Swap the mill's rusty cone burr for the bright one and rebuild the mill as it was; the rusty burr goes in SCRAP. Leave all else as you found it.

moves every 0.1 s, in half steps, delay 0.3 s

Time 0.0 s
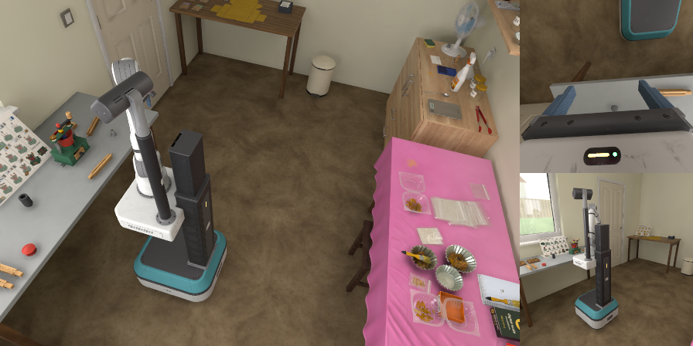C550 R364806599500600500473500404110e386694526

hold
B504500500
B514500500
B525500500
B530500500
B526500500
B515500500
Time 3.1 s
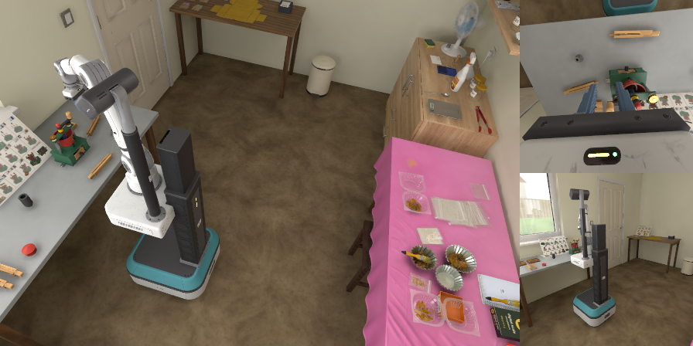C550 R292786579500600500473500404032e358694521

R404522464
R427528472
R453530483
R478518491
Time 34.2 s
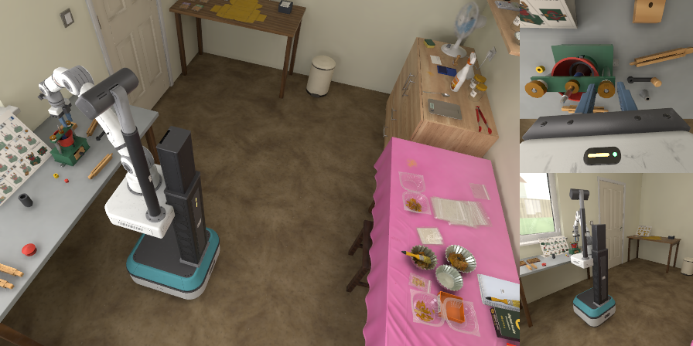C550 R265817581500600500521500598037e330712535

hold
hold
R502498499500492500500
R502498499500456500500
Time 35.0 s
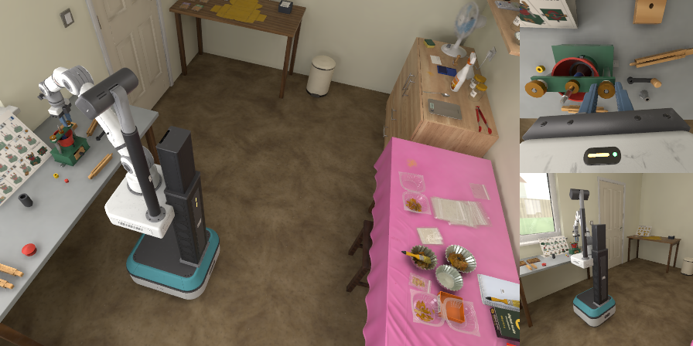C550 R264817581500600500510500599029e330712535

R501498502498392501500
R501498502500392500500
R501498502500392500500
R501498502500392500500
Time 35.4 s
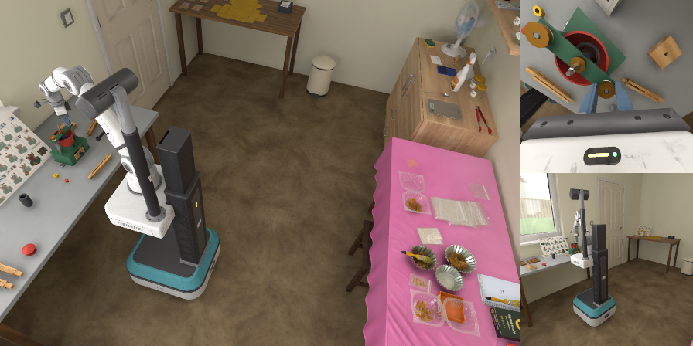C550 R265817581500600500439500579029e330712535

R500498503500392500500
R500498503500392500500
R500498503500392500500
R498498501500392500500
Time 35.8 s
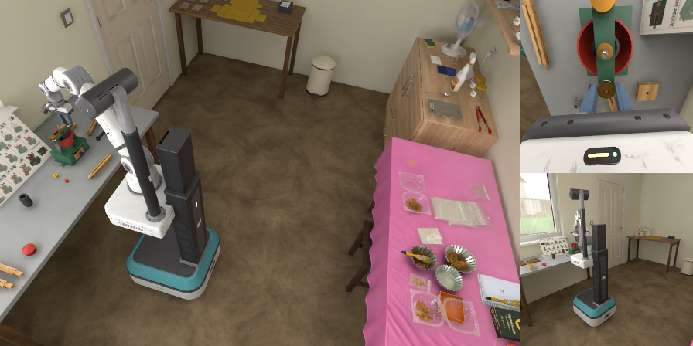C550 R265817581500600500401500512029e331712535

R498498501500392500500
R498498501500392500500
R498498501500392500500
R498498501500392500500
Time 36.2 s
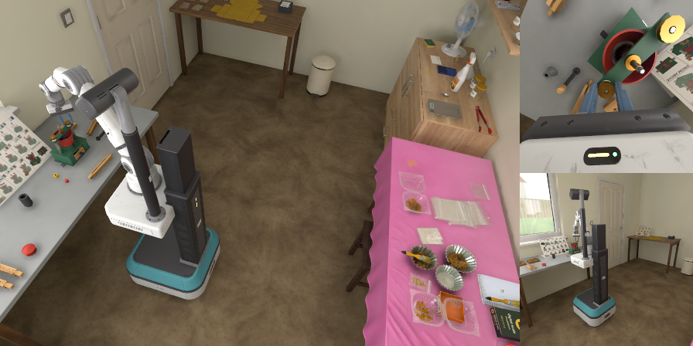C550 R265817581500600500421500438029e331711535

R497498500500392500500
R497498500499392498500
R497498500499392498500
R497498500498392501500
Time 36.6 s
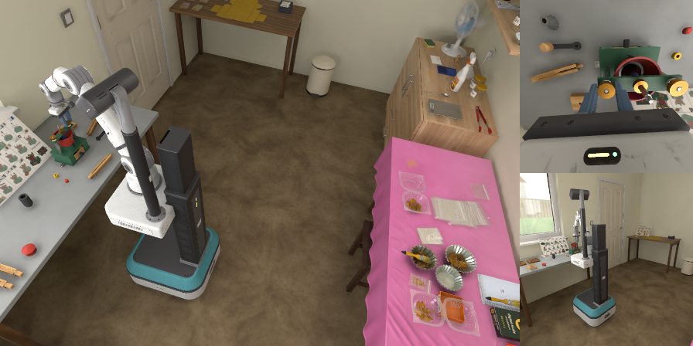C550 R265817581500600500488500401029e331711535

R497498500498392501500
R497498500498394501500
R499496498498394501500
R499496498497392500500
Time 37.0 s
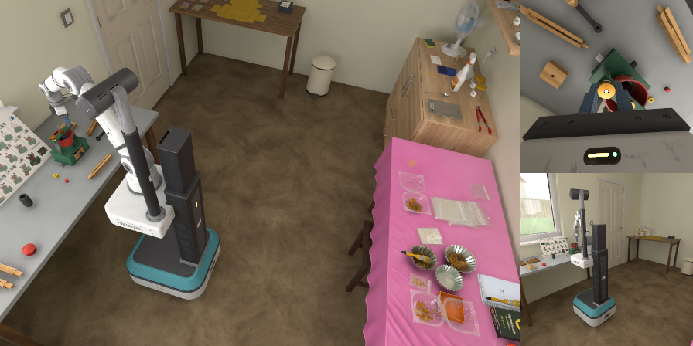C550 R265817581500600501562500421029e331712535

R499494498499392498500
R499494498500392500500
R499494498500398500500
R499494498500436500500
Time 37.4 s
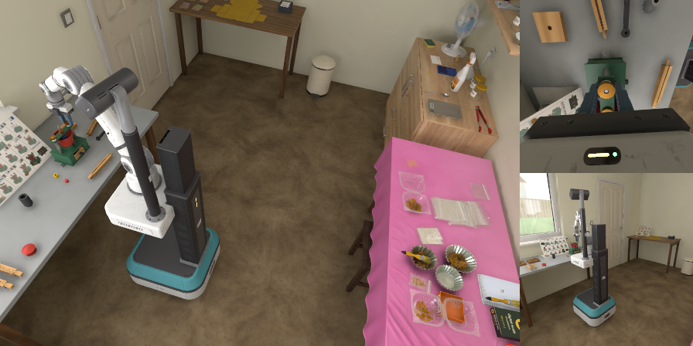C550 R265817581500600500599500488029e331712535

R500494497500476500500
hold
hold
R500494497500500500510
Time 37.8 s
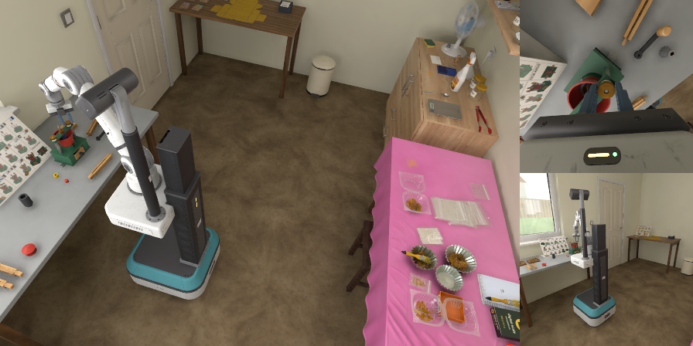C550 R265817581500600500586500551029e331712535

R500494497500500500508
hold
hold
R501500502500508500500
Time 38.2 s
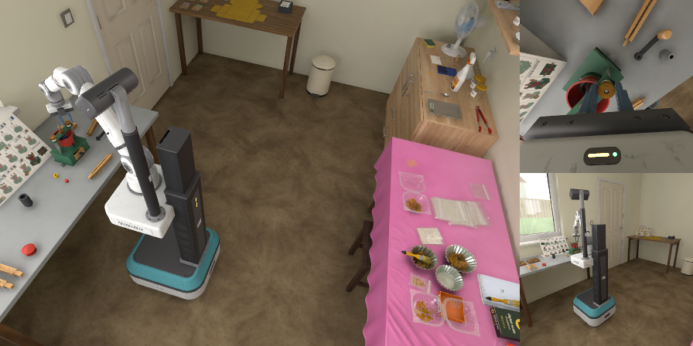C550 R265817581500600500585500553029e331712535

R500500500500544500500
R500500500500584500500
R500500500500604500500
R500500500500608500500
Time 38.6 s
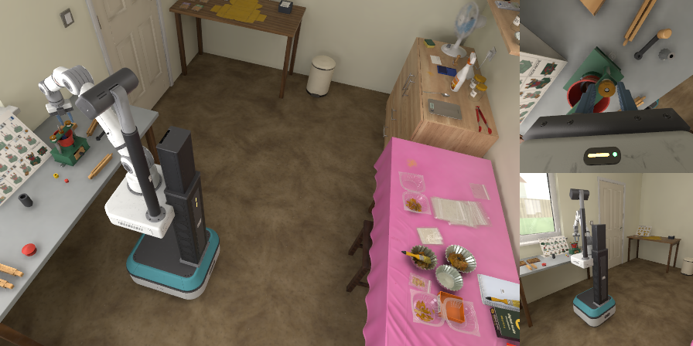C550 R265816581500600500586500552037e331711534

R500500500500608500500
R500500500500608500500
R500500500500608500500
R502500499500608500500
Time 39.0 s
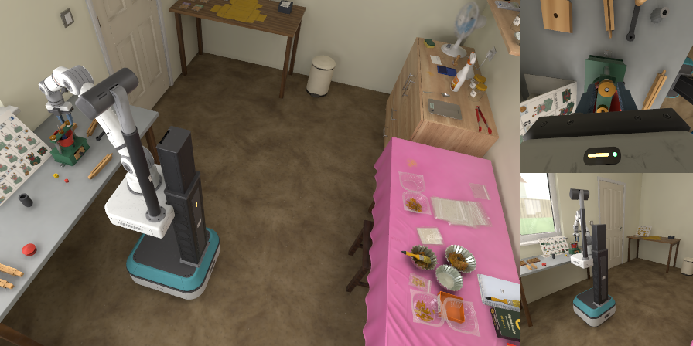C550 R265816581500600500599500486037e331711534

R500500500500606500500
R501500502502606499500
R500500500502608499500
R500500500500608500500
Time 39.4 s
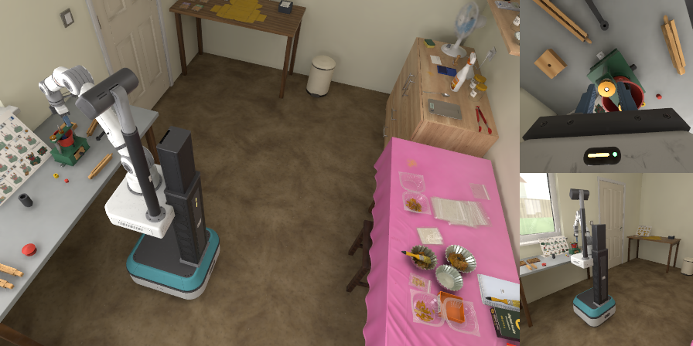C550 R265816581500600500560500420037e331711534

R500500500500608500500
R501500502500608500500
R502500499500608500500
R502500499500608500500
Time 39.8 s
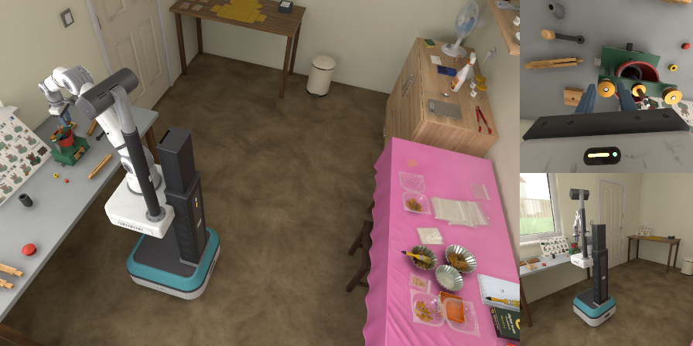C550 R264816581500600500486500401037e331711534

R500500500500608500500
R500500500500608500500
R500500500500608500500
R500500500500606500500
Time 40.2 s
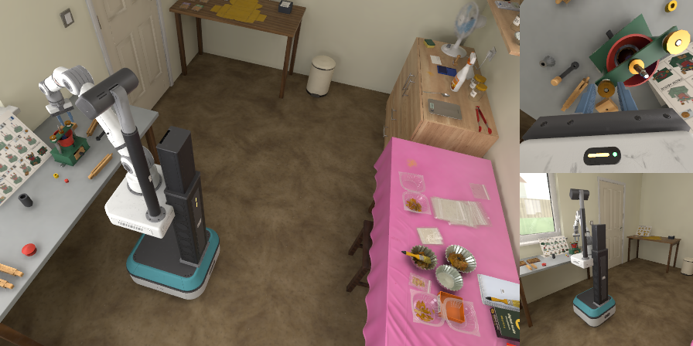C550 R265816581500600500420500440037e331712535

R500500500502606499500
R500500500502608499500
R500500500500608500500
R500500500501608502500
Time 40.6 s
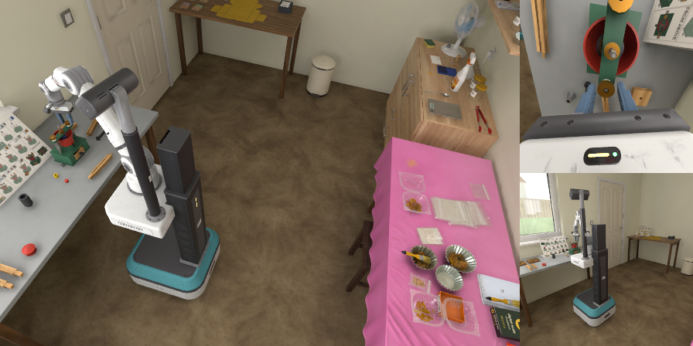C550 R265816581500600500401500514037e331712535

R500500500500608500500
R500500497500608500500
R500500500502608499500
R500500500502600499500
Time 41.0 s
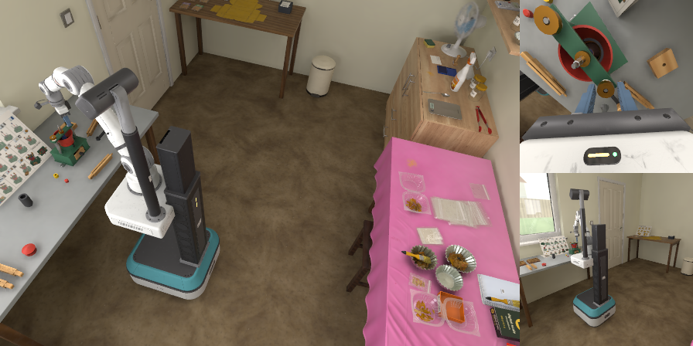C550 R265817581500600500440500580037e331712535

R500500500500564500500
hold
hold
R500498500500500500463
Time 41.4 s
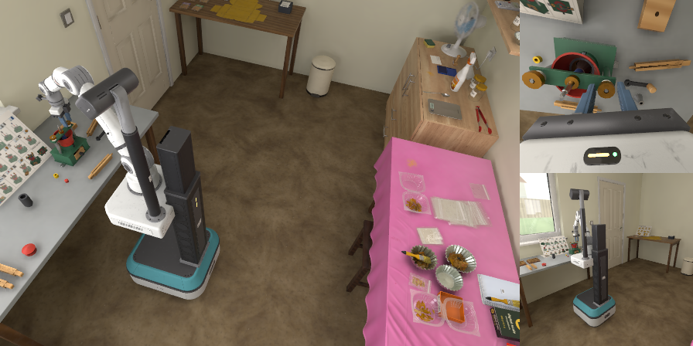C550 R264817581501600500512500599037e330712535

hold
hold
hold
hold
hold
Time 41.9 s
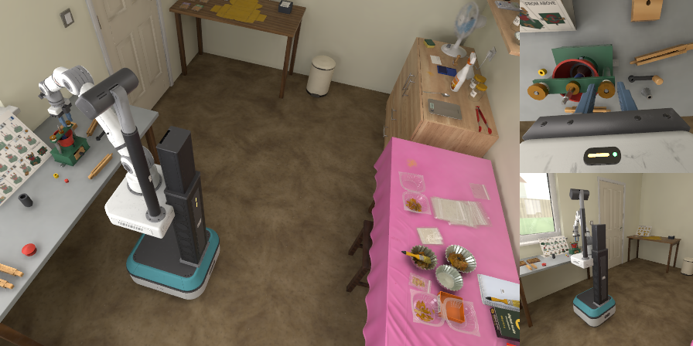C550 R265817581500600500523500597036e330712535

R500500500500492500500
R500500500500456500500
R500500500500416500500
R500500500500396500500
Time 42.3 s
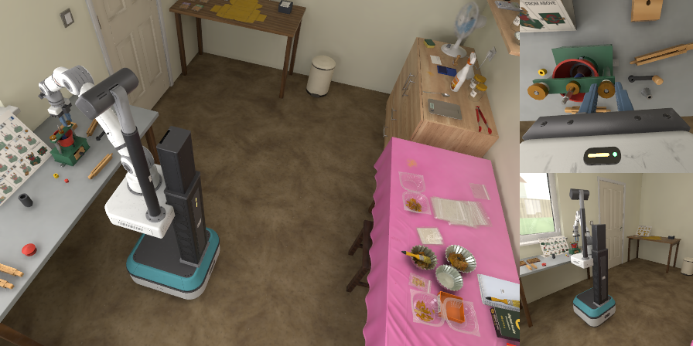C550 R265817581500600500523500597029e330712535

R500500500500394500500
R500500500498392501500
R500500500498392501500
R501500502498392501500
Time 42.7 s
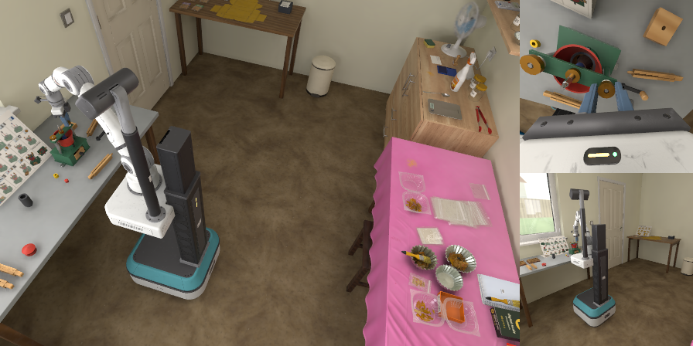C550 R265817581501600500473500596029e330712535

R501500502500392500500
R501500502500392500500
R500500503500392500500
R498500501500392500500
